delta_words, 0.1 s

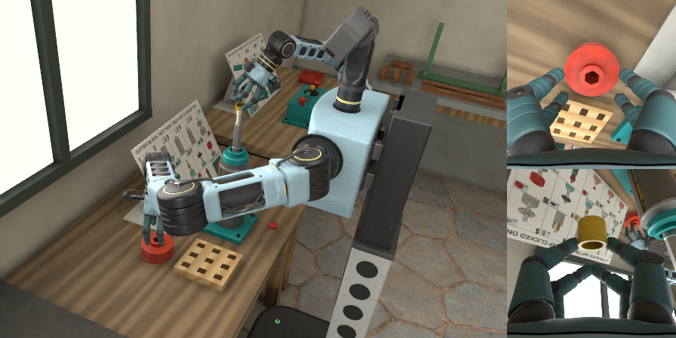R 14 599 1343, -54 81 -23, 37 -2 -93, 29, tips 19 -21 130, 19 24 131, -19 5 125, -19 -5 125. L -179 869 1009, 0 100 0, 2 0 100, 66, tips 18 41 131, 19 -41 131, -19 -41 131, -19 41 131. Base. Camera 954, 6 53 85, 99 -11 0

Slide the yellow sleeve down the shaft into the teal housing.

R right 1 up 50 near 55 tipnear 1 ccw 21 tipleft 2 close 15t500523490i500462481m500485491r500515491 L right 0 close 1t500500500i500500500m500500500r500500500 B500500500
